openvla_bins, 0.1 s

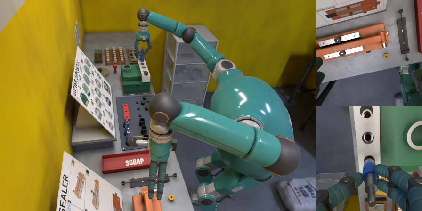R -100 -338 1452, -6 77 64, -98 9 -19, 15, tips 0 -17 145, 12 15 147, -12 15 147. L -2 188 659, -7 77 63, 8 -63 78, 126, tips 0 75 145, 12 -74 147, -12 -74 147. Base. Camera 862, 7 -77 -63

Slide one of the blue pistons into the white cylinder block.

128 129 129 126 127 128 1 128 128 128 128 128 128 128 128 128 128 128 128 128 128 128 255 128 128 128 128 128 128 128 128 128 128 128 128
